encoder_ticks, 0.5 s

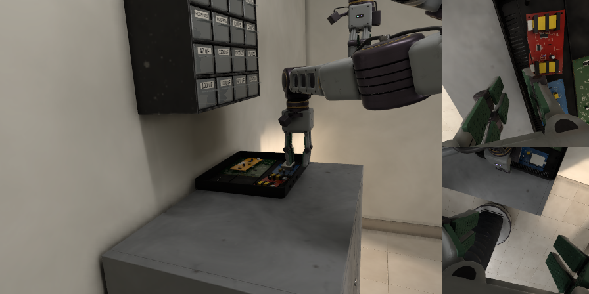R joints 127 60 -104 117 -65 98 -124, 452 -230 343, 0 0 -100, 0 -100 0, 112. L joints 78 -7 -84 53 -104 89 -30, 611 -147 76, 1 -1 -100, 100 0 1, 35. Torso joints 416. Camera 397 781 340, 44 -87 -22, -90 -44 -7
3496,2733,860,3382,1303,3161,642,112,2939,1966,1091,2654,863,3055,1706,35,416

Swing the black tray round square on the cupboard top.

3496,2733,860,3381,1303,3161,642,112,2938,2099,1119,2942,873,3128,1851,112,415
